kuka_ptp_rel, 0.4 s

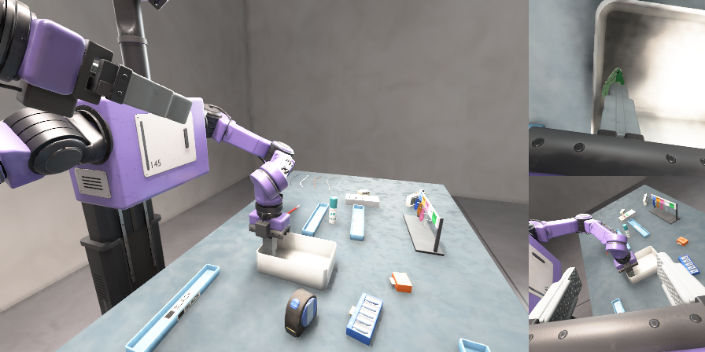R joints 140 104 71 121 124 90 -62, 368 -273 1228, 20 91 -36, 94 -28 -20, 94. L joints 60 25 99 107 25 115 125, 400 20 831, 0 0 -100, 99 -11 0, 0. Torso joints 747. Base. Camera 616 -519 1223, -37 88 -28, 92 38 -2

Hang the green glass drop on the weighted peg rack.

R: PTP_REL {A1 -0.04, A2 -0.15, A3 -0.09, A4 -0.14, A5 0.05, A6 -0.07, A7 -0.06}
L: PTP_REL {A1 -0.04, A2 -0.32, A3 0.10, A4 -1.58, A5 0.28, A6 -0.68, A7 -0.81}
